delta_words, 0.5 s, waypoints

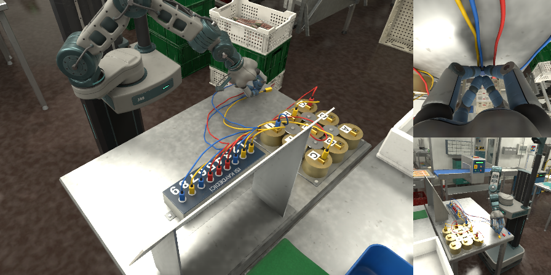R 177 689 951, 52 80 29, 15 -42 89, 7, tips 0 -17 158, 19 0 158, 0 10 154, -9 0 154. Base. Camera 717, 0 71 71, 100 1 0

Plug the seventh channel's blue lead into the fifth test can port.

R right 2 up 71 near 6 tipaway 7 cw 16 tipleft 4 close 7t500509496i486500494m500495498r505500498 B500500500
